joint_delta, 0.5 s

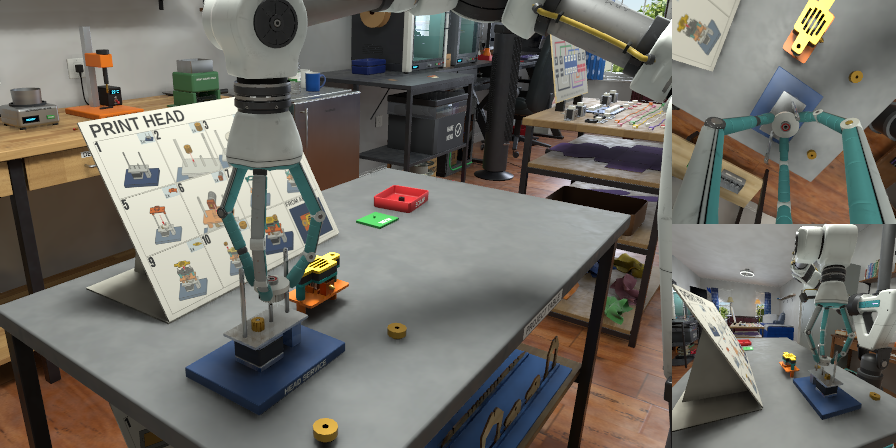R joints 121 -7 -107 76 -61 78 66, 446 224 110, 0 0 -100, -98 -19 0, 35, tips 0 -22 199, 22 14 199, -20 12 199. Torso joints 277. Base. Camera -46 624 415, 65 -68 -34, -72 -69 0

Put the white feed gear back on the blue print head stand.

R497498498498498497499485t500507498i489494497m510496497 B500500500
